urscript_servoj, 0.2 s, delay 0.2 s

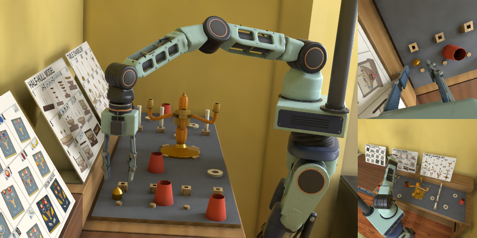R joints -33 76 38 45 -40 69 -40, 496 492 892, -1 -1 -100, -98 -18 1, 54. Torso joints 439. Base. Camera 8 1759 1418, 24 -94 -26, -96 -26 6
servoj([-0.5841, 1.3252, 0.6573, 0.7777, -0.6924, 1.2115, -0.6896])
rq_move(155)
set_torso([0.439])
set_base([0.000, 0.000, 0.0000])

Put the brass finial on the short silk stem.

servoj([-0.5758, 1.3203, 0.6565, 0.7982, -0.6942, 1.1850, -0.6852])
